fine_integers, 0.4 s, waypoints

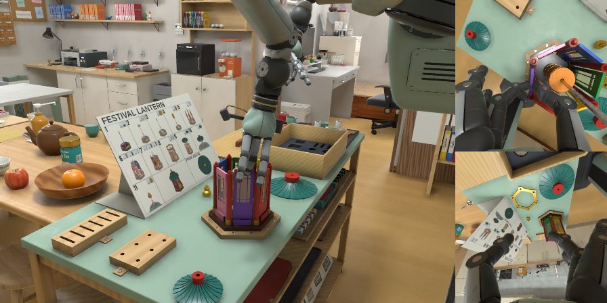R 503 -395 1127, 11 48 -87, -97 24 1, 59, tips 0 -39 145, 23 102 130, 0 37 146, -23 102 129. L 412 37 977, 15 18 -97, 47 -88 -9, 0, tips 0 9 144, 23 -78 145, 0 -7 146, -23 -77 145. Base. Camera 78 792 1310, 43 -84 -33, -89 -46 1
50315,-39475,112707,-16609,21333,4549,5869,0,-3898,14463,2303,10211,12969,0,3741,14635,-2303,10240,12928,41168,3656,97718,-29035,-7175,-2896,0,0,932,14422,2303,-7768,14520,0,-705,14610,-2303,-7733,14507,0,0,0

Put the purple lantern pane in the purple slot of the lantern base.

50319,-39485,112705,-16612,21333,4546,5865,0,-3948,14467,2303,10166,13012,0,3736,14642,-2303,10231,12980,41163,3613,97535,-29036,-7179,-2913,0,0,-775,13566,2303,-7759,14527,0,1940,13066,-2303,-7793,14494,1,-5,-5
